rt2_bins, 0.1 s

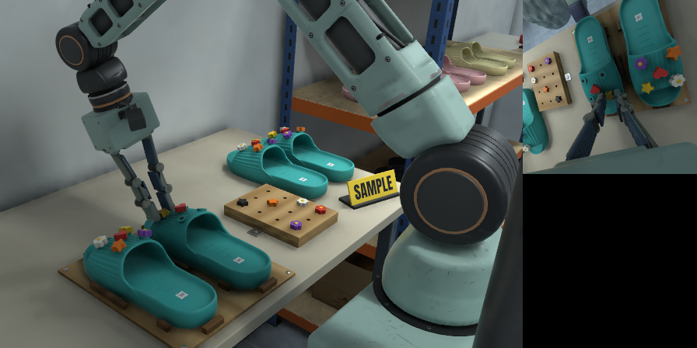R 508 18 78, -27 -21 -94, -1 98 -22, 20. Base. Camera -152 570 535, 57 -71 -42, -77 -64 5

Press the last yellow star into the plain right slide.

0 128 128 128 128 128 128 190 128 128 128
